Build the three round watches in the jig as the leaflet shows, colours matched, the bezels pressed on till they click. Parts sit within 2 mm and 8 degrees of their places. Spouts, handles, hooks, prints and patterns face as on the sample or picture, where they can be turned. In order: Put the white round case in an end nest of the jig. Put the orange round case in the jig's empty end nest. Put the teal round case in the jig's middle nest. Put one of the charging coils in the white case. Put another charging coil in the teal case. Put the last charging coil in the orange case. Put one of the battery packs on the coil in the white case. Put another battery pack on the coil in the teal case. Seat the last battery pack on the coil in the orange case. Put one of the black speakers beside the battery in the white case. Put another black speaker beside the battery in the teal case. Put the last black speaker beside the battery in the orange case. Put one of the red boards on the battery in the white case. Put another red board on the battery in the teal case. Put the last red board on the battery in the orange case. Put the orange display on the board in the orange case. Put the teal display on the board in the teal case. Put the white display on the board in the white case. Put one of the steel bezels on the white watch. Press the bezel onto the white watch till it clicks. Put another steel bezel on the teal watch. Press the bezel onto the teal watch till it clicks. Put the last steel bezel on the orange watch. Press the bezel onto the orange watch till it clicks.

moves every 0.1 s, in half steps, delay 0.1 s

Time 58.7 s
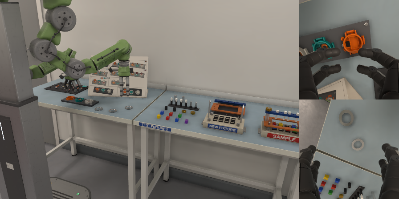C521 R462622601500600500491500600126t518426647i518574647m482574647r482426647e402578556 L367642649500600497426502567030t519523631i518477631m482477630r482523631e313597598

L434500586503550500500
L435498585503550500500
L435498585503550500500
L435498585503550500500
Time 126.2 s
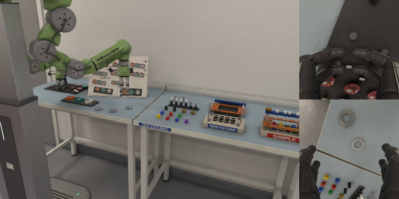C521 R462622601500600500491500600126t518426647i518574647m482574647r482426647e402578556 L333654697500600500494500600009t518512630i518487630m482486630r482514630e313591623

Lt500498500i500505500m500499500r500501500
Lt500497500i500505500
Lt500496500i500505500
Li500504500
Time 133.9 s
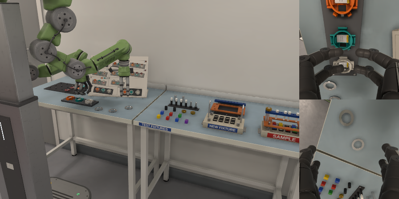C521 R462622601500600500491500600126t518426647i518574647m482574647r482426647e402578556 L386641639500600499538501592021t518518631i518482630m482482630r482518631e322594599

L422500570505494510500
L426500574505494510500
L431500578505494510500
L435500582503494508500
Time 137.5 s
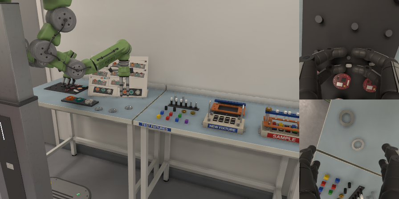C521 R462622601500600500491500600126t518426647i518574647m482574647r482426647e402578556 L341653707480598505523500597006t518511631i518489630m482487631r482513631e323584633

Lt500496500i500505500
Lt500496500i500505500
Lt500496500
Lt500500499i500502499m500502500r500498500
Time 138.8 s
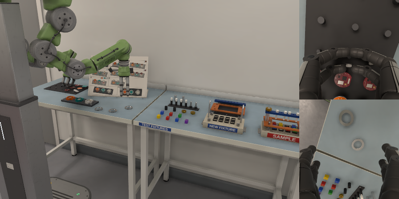C521 R462622601500600500491500600126t518426647i518574647m482574647r482426647e402578556 L341648706480598505523500597000t518507630i518495630m482487630r482513630e323584632

L537452431499504501500
L547472410499504501500
L554488403499504501500
L554500400500506500500
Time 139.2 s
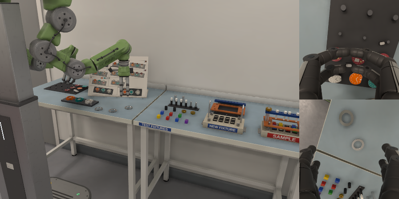C521 R462622601500600500491500600126t518426647i518574647m482574647r482426647e402578556 L350642690480598506526499597000t518507630i518495630m482487630r482513630e323588620

L554502400499506499500
L554502400497506500500
L554500400
L554500400497504500500
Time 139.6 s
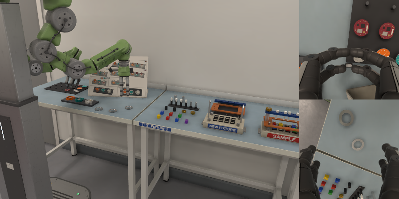C521 R462622601500600500491500600126t518426647i518574647m482574647r482426647e402578556 L361642672480598507530499596000t518507630i518495630m482487630r482513630e323590611

L553500402499506499500
L553500402499506499500
L553500402500506500500
L553500402
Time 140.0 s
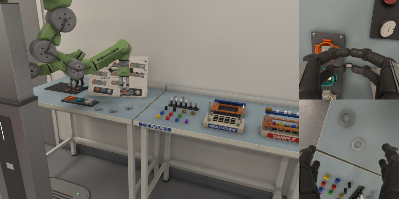C521 R462622601500600500491500600126t518426647i518574647m482574647r482426647e402578556 L374642649480598508534499594000t518507630i518495630m482487630r482513630e323592601

L550502407499504499500
L536514432i500502499
L518526462497502500500
L505522486t500499499
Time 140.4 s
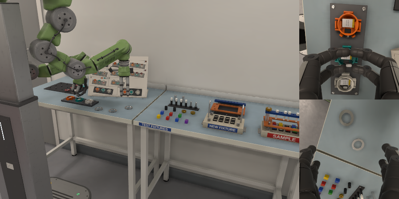C521 R462622601500600500491500600126t518426647i518574647m482574647r482426647e402578556 L382645635480598508536500593000t518507630i518495630m482487630r482513630e325593598

hold
hold
hold
L496500499498502493500
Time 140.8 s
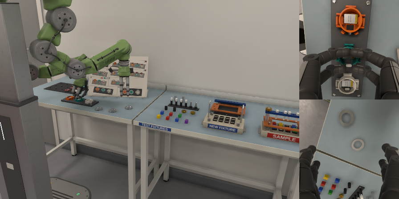C521 R462622601500600500491500600126t518426647i518574647m482574647r482426647e402578556 L382646635480598507536500593000t518508630i518495630m482487630r482513630e325593598

L496500499494502486500
L494500500491502481500
L494500500491504478500
L496500499491504481500
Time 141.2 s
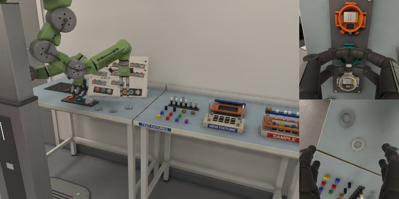C521 R462622601500600500491500600126t518426647i518574647m482574647r482426647e402578556 L382646635493600502538501593000t518508630i518495630m482487630r482513630e320595597

L496500499494502486500
hold
L499500499
hold
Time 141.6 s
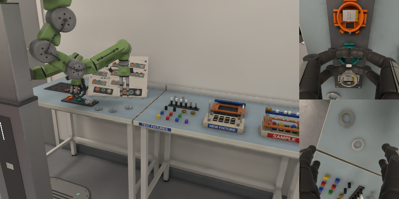C521 R462622601500600500491500600126t518426647i518574647m482574647r482426647e402578556 L382646635499600500539501592000t518508630i518495630m482487630r482513630e318596596

hold
L499500499503500506500t500498499
L499500499505500510500
L500500497508500512500
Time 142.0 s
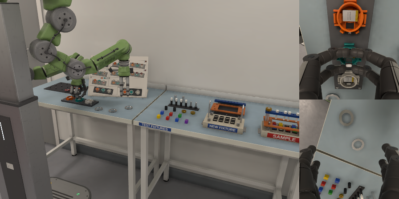C521 R462622601500600500491500600126t518426647i518574647m482574647r482426647e402578556 L382647635496600501539501592000t518508630i518495630m482487630r482513630e318596596

L500502500508500512500
L501502499506500514500
L499502499506500514500
L499504499506500511500
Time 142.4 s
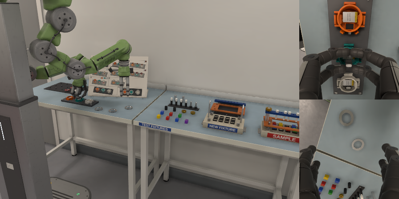C521 R462622601500600500491500600126t518426647i518574647m482574647r482426647e402578556 L382647635485599506539500592000t518508630i518495630m482487630r482513630e323595597

L499506499506502508500
L499504499
hold
hold
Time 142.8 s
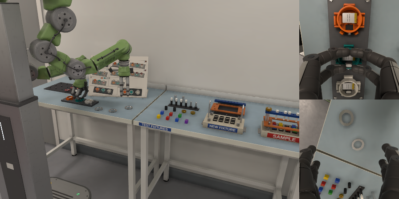C521 R462622601500600500491500600126t518426647i518574647m482574647r482426647e402578556 L382648635482598509539499592000t518508630i518495630m482487630r482513630e324594597

Lt500499499m500503499
Lt500502499i500498499m500501499r500499499
Lt500508500i500490500m500497500r500504500
Lt500512501i500486500m500494500r500506500
Li500488501r500506501
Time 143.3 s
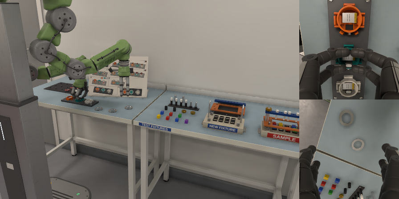C521 R462622601500600500491500600126t518426647i518574647m482574647r482426647e402578556 L382648635482598509539499592007t518513630i518490630m482486630r482514630e324594597

Lt500505500
hold
Lr500501500
Lm500499500
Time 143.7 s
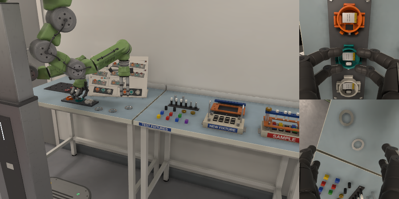C521 R462622601500600500491500600126t518426647i518574647m482574647r482426647e402578556 L382648635482598509539499592024t518520630i518480631m482481630r482519631e324594597

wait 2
L496476507t500502500i500497500m500497500r500503500
L491456519500496500500t500508500i500492500m500492500r500509500
L483462539498480496500t500511500i500489500m500489500r500512500
L477482558497460492500m500491500
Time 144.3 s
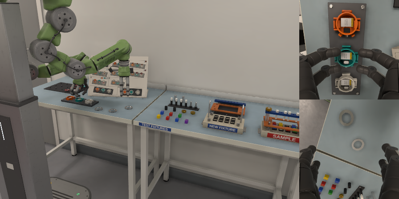C521 R462622601500600500491500600126t518426647i518574647m482574647r482426647e402578556 L381642639482598507534499594037t518527630i518474631m482474631r482526631e324593599

L471494579497448489500
L466498596497442489500
L462500603497440489500
L460498605497440489500
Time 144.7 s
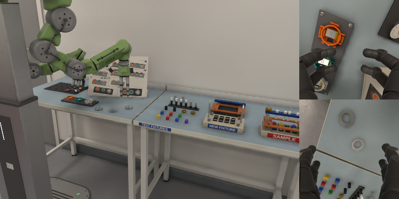C521 R462622601500600500491500600126t518426647i518574647m482574647r482426647e402578556 L374642657489599498494501600046t518531630i518469631m482469631r482532631e325592607

L460498605497440489500
L460498602500440489500
L460498602500440489500
L460498602498442487500
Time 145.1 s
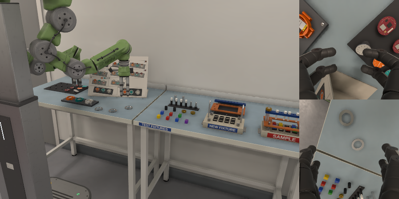C521 R462622601500600500491500600126t518426647i518574647m482574647r482426647e402578556 L367642676498600494457505590046t518531630i518469631m482469631r482532631e325591616

L460498605498442487500
L462500603498440487500
L461498601498440487500
L461498601498440487500
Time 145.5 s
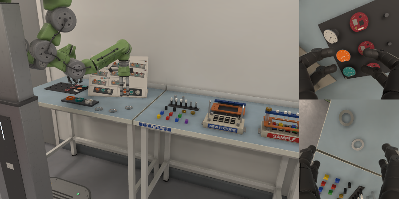C521 R462622601500600500491500600126t518426647i518574647m482574647r482426647e402578556 L358642701512599493421514560046t518531630i518469631m482469631r482532631e322585634

L463500596498440490500
L467504586498444490500
L480518557500464492500
L491532527
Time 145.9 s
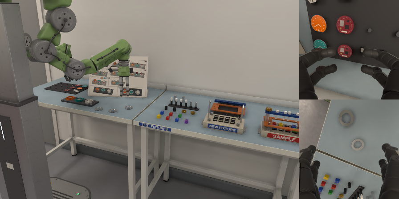C521 R462622601500600500491500600126t518426647i518574647m482574647r482426647e402578555 L352643718520598496406521528046t518531630i518469631m482469631r482532631e319578644

L497526506503498500500
hold
hold
hold
